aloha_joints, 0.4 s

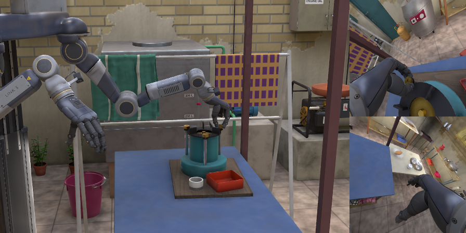R joints 54 56 -66 120 39 -98 40, 463 -203 331, 0 0 -100, 100 0 0, 96, tips 15 -12 123, 21 106 124, 4 106 125, -13 107 122, -28 104 102. L joints 40 45 -12 62 -10 -74 31, 552 565 203, 0 0 -100, -50 -86 0, 16, tips 15 -30 124, 24 -58 126, 6 -64 126, -10 -40 62, -21 -40 55. Torso joints 715. Base. Camera 1268 -1162 735, -46 85 -26, 88 48 -1
[0.696, 0.782, -0.207, 1.090, -0.170, -1.295, 0.540, 0.17, 0.015, -0.030, 0.124, 0.024, -0.058, 0.126, 0.006, -0.064, 0.126, -0.010, -0.040, 0.062, -0.021, -0.040, 0.055, 0.947, 0.985, -1.154, 2.092, 0.688, -1.715, 0.706, 1.00, 0.015, -0.012, 0.123, 0.021, 0.106, 0.124, 0.004, 0.106, 0.125, -0.013, 0.107, 0.122, -0.028, 0.104, 0.102, 0.715, 0.000, 0.000, 0.000]

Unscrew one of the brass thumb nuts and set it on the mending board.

[0.509, 1.012, -0.139, 0.676, -0.518, -1.571, 1.387, 0.01, 0.015, -0.042, 0.121, 0.022, -0.050, 0.123, 0.006, -0.053, 0.122, -0.010, -0.041, 0.057, -0.021, -0.040, 0.052, 0.951, 0.984, -1.154, 2.095, 0.689, -1.715, 0.706, 1.00, 0.015, -0.012, 0.123, 0.021, 0.106, 0.124, 0.004, 0.106, 0.125, -0.013, 0.107, 0.122, -0.028, 0.104, 0.102, 0.715, 0.000, 0.000, 0.000]
